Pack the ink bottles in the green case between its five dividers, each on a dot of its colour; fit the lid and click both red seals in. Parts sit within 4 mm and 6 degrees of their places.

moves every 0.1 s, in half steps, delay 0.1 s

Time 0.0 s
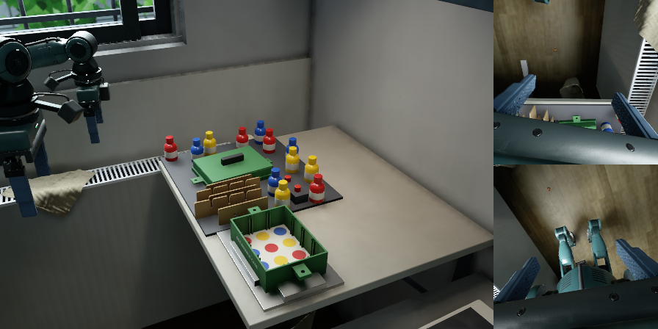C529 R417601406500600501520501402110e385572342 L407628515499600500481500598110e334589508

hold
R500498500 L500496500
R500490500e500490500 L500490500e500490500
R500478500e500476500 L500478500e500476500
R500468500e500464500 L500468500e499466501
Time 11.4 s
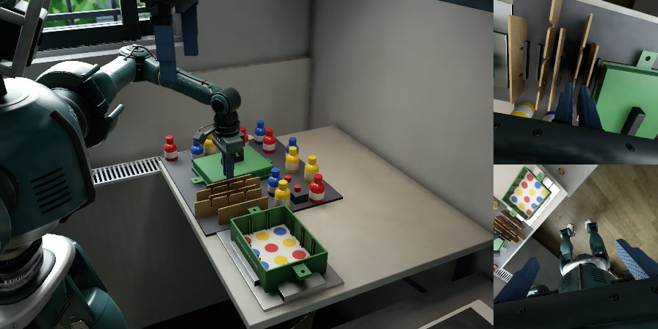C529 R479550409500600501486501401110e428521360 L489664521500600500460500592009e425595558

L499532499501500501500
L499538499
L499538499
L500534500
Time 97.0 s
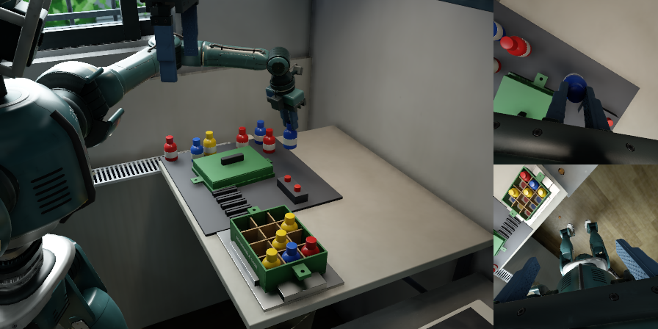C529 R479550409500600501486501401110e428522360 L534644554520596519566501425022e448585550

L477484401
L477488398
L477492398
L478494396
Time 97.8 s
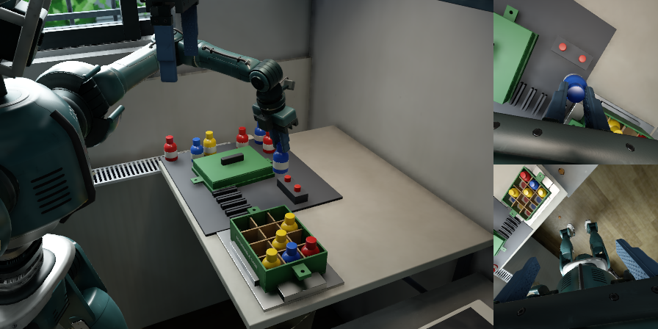C529 R479550409500600501486501401110e428521360 L524640509520596519566501425022e455581546

L477500398
L477500398e548478460
L477500395
L477500395
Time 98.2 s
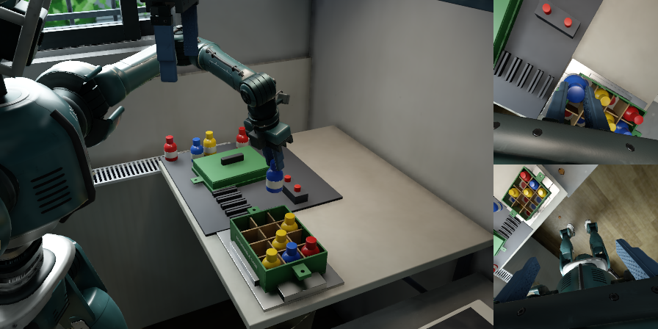C529 R479550409500600501487501401110e428521359 L519640486520596519566501425022e465577537

L477500398
L477502398e552482431
L477510401e548484430
L480520406
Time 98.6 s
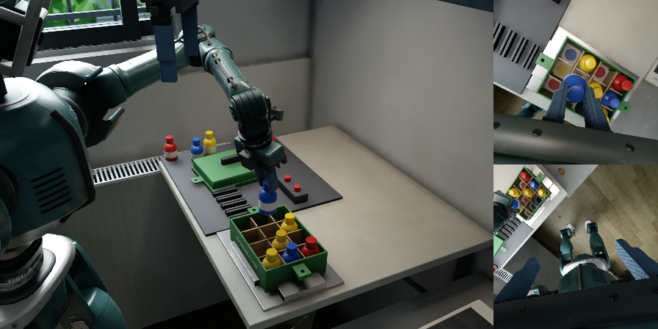C529 R479550409500600501486501401110e428521360 L513642461520596519566501425022e477574523

L482530419
L486538444
L493538472
L498524490
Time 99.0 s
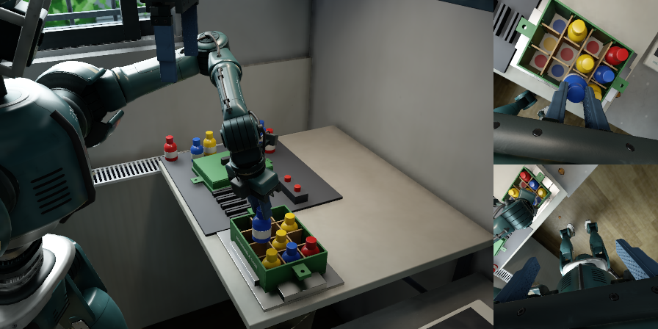C529 R479550409500600501486501401110e428521360 L510649451520596519566501425022e483577512

hold
hold
hold
L500508503
L500520503
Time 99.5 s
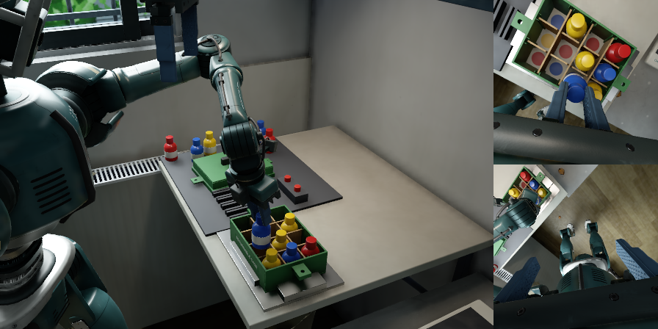C529 R479550409500600501486501401110e428521360 L510651451520596519566501424022e484578512

L501532501
L501538499
L499546499e507516490
L499550501
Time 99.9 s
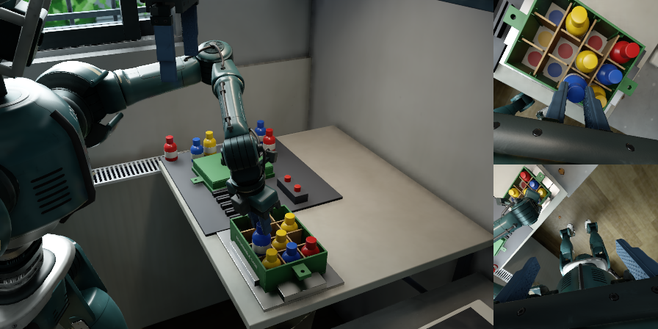C529 R479550409500600501486501401110e428521360 L510660451520596519566501424022e485581510

L500542500
L500532500
L500516500
L500504500
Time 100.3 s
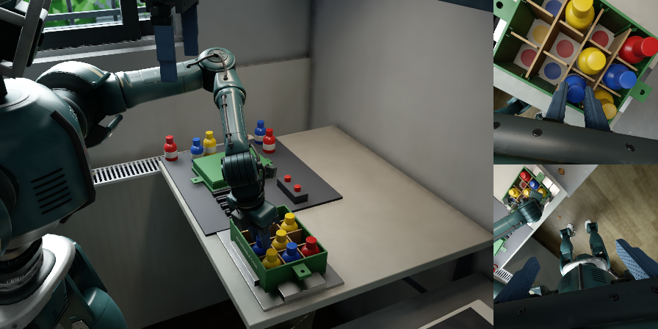C529 R479550409500600501486501401110e428522360 L510666451520596519566501425022e486585509

hold
hold
L500502500500500500513
hold
hold
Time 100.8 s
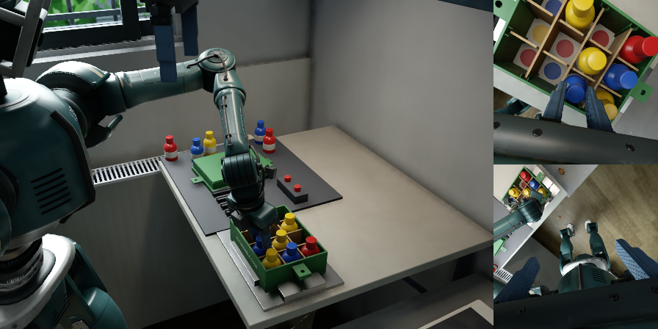C529 R479550409500600501486501401110e428522360 L510666451520596519566501425035e486585509

hold
L500488500
L500468500
L494456519
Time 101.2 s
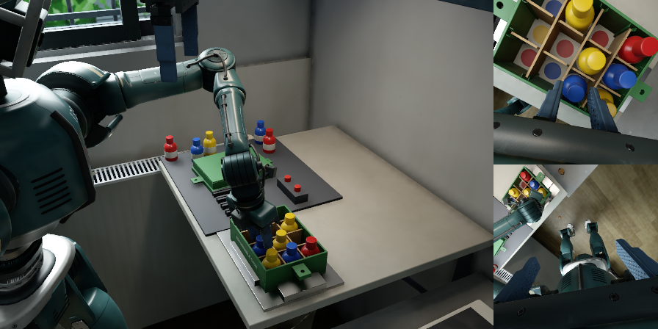C529 R479550409500600501486501401110e428522360 L510662451520596519565501424035e485584510

L480458552497500503500
L470466578496500504500
L464478589496500504500
L464488592496500504500e432496589
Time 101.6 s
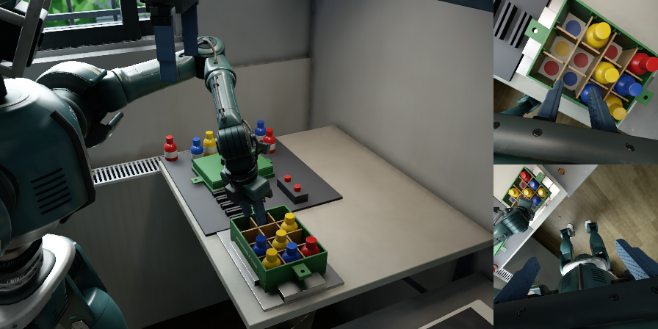C529 R479550409500600501487501401110e428522360 L505656466518597516565500424035e476581527

L464492592497500506500
L463494594497500506500
L462496595497500506500
L463496596496500504500
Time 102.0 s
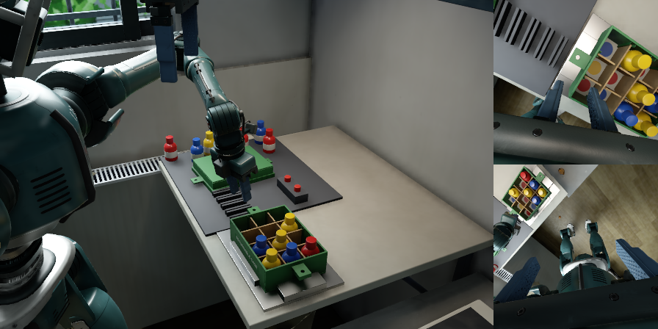C529 R479550409500600501486501401110e428521359 L497654486514598513565501424035e457583545

L465498595496500504500
L463500596497498506500
L462500598497498506500
L462500598497500506500
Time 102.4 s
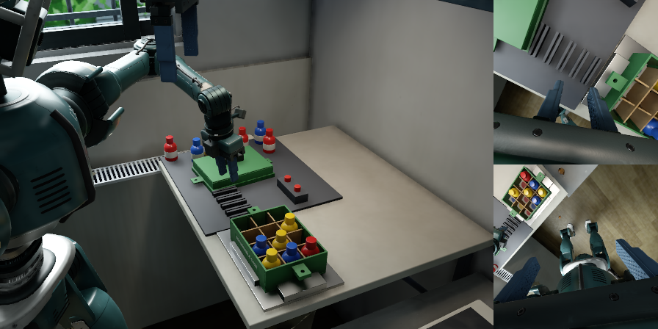C529 R479550409500600501486501401110e428521359 L487654510510599510566501425035e432592557

L462500598497500503500
L463500596497500503500e401548502
L462502595497500506500
L463502594497500506500
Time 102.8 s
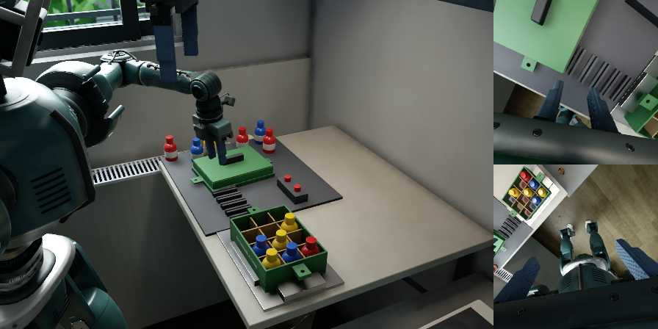C529 R479550409500600501486501401110e428521359 L480654529508599507566500425035e409602558

L465502595497500506500
L465502595496500504500e444522487
L464502592496500504500e453522487
L464504589499500504500e464512489
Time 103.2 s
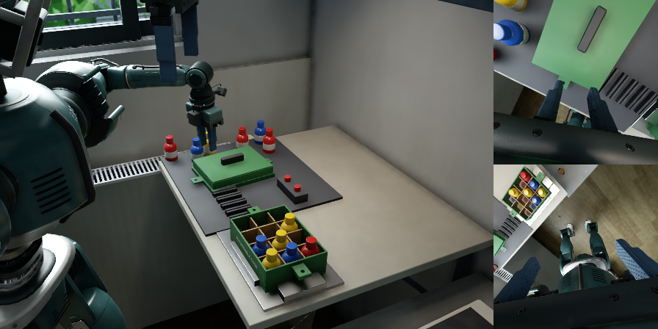C529 R479550409500600501487501401110e428521359 L472654550504600504566500425035e396607555

L466506588499500504500e473506491
L466508588496500504500e481504494
L468510585496500504500e487500496
L472514572e491498498
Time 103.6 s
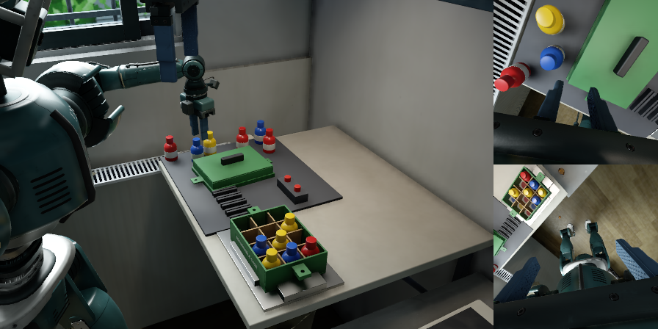C529 R479550409500600501486501401110e428521359 L465656569500600501566500425035e391608554

L480516552500500503500e496500499
L487514532
L496508513
hold
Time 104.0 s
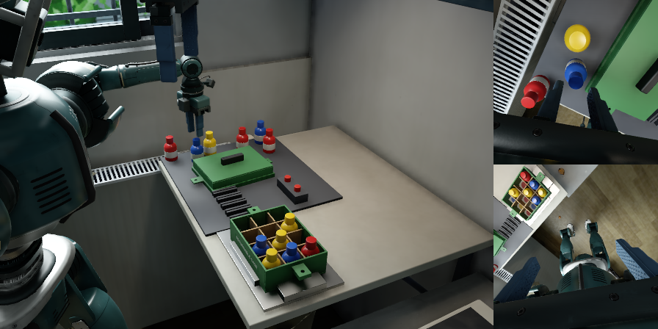C529 R479550409500600501486501401110e428521360 L462658577499600500566501425035e391608554

hold
hold
hold
L500510500
L500522500
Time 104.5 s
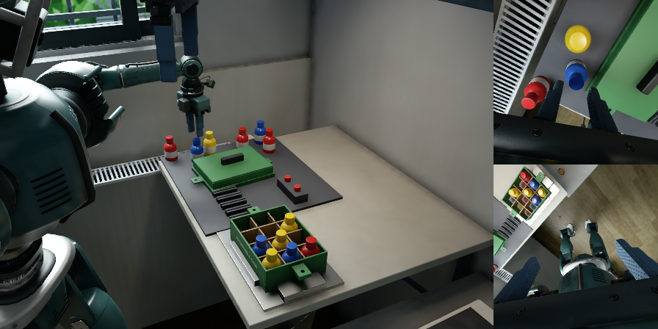C529 R479550409500600501486501401110e428521360 L462659577499600501566501425035e391607554

L500528500
L500530500
L500526500
L500522500
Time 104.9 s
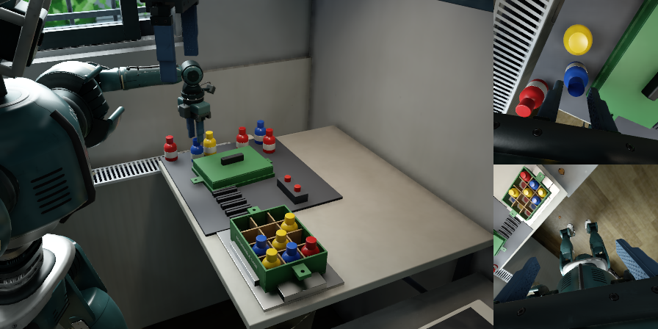C529 R479550409500600501486501401110e428521360 L462665577499600501566501425035e391608554

L500512500
hold
hold
L500500500500500500483
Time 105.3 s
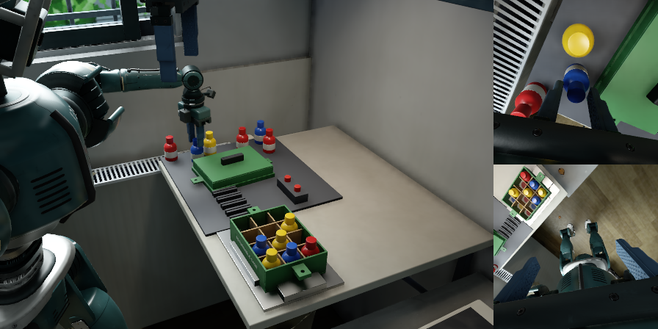C529 R479550409500600501486501401110e428521360 L462667577499600501566501425035e391608554

hold
hold
hold
hold
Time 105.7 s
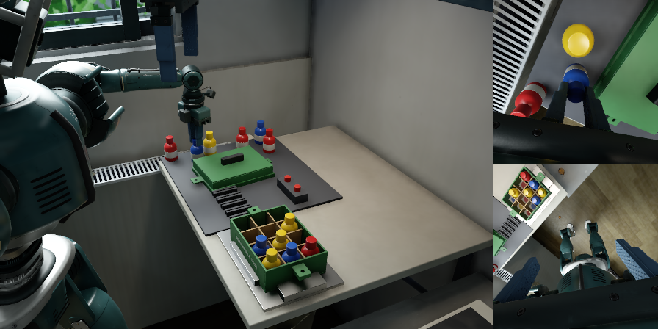C529 R479550409500600501486501401110e428521360 L462667577499600501566501425023e391608554

L500500500500500500495
L500488500
L501466499e500500500
L505444488e500500500
L512424473e506496503
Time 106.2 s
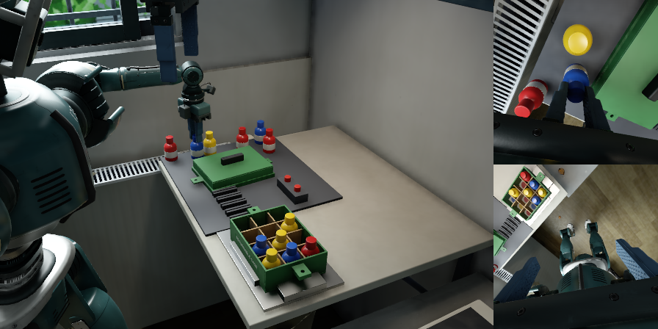C529 R479550409500600501486501401110e428521360 L462658575499600501566501425022e391608554

L519426450
L527442429e516476509
L533462414
L537480404
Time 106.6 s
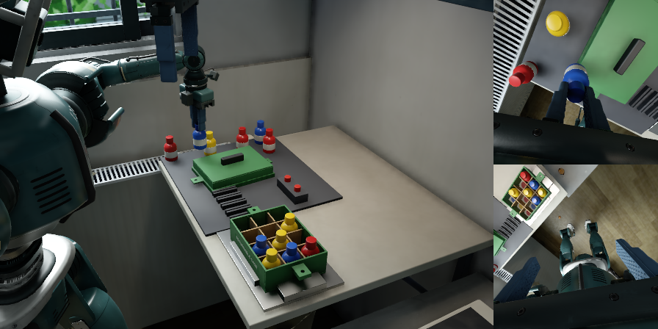C529 R479550409500600501486501401110e428521360 L468647561499600501566502425022e394604555

L538492402
L538498399
L538500399
L538500399e565486508
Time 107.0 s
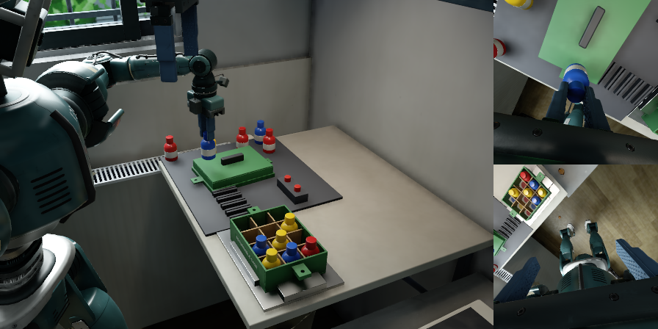C529 R479550409500600501486501401110e428521360 L476646539499600501566502425022e404600558

L538500399e572482507
L538498399e579478502
L538500399
L539498401
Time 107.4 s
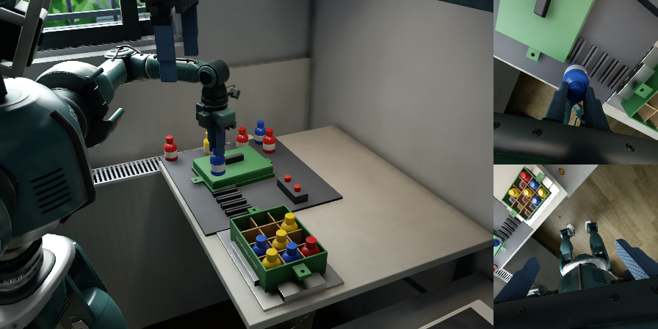C529 R479550409500600501486501401110e428521360 L485646514499600501566501425022e422595558

L538500402
L538500402
L537500404
L537500404
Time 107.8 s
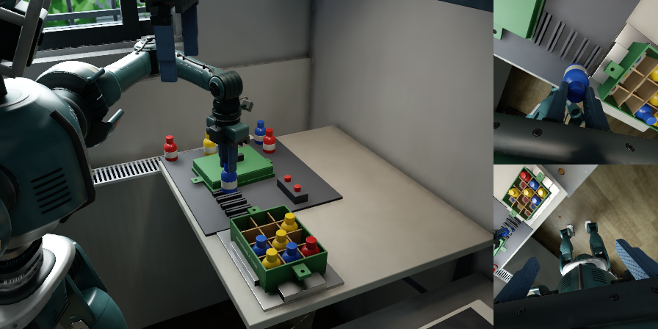C529 R479550409500600501486501401110e428521360 L493647493499600501566501425022e445588552

L535502405e592470446
L536504408e587472441
L536502411
L534506412
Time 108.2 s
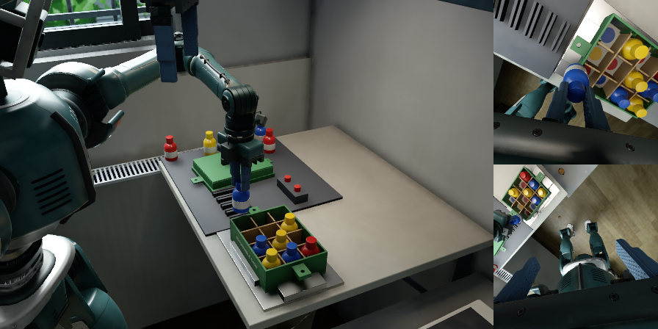C529 R479550409500600501487501401110e428522360 L501648472499600501566501425022e464583539

L529510424
L522512444
L511510467
L504506487
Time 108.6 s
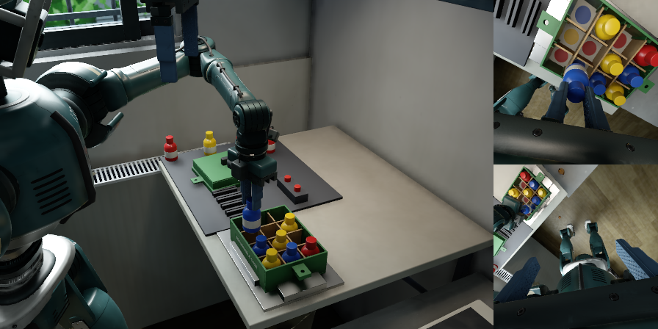C529 R479550409500600501486501401110e428522360 L505650462499600501566501425022e474583529

hold
hold
hold
L500510500
L499520501
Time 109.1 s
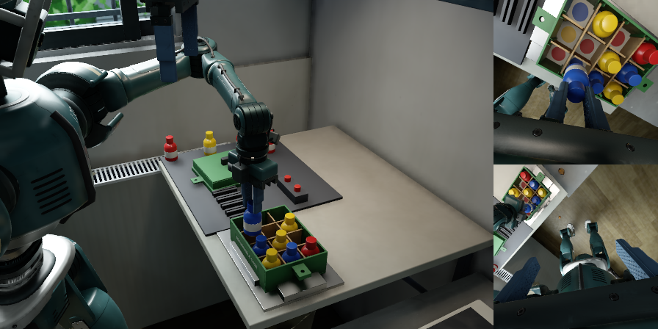C529 R479550409500600501487501401110e428522360 L505650461499600500566501425022e474583529

L499530501
L500538500
L500548500
L500550500
